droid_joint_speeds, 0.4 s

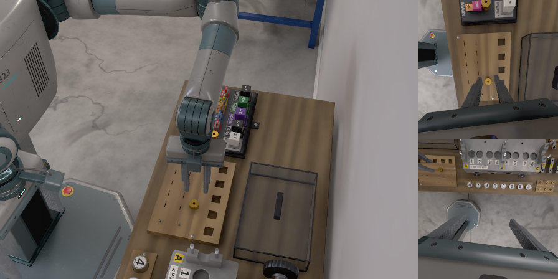R joints 126 70 -89 128 -58 109 -117, 382 -366 316, 0 0 -100, 0 -100 0, 128. L joints 96 14 -101 101 -86 80 8, 552 -16 65, -1 0 -100, 98 22 -1, 36. Torso joints 666. Camera 798 -664 1085, -20 60 -77, 95 32 0

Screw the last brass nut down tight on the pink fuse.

[0.00, 0.00, 0.00, 0.00, 0.00, 0.00, 0.00, 0.00, -0.06, -0.04, -0.05, -0.04, -0.07, -0.06, 0.89, 0.72, 0.000]
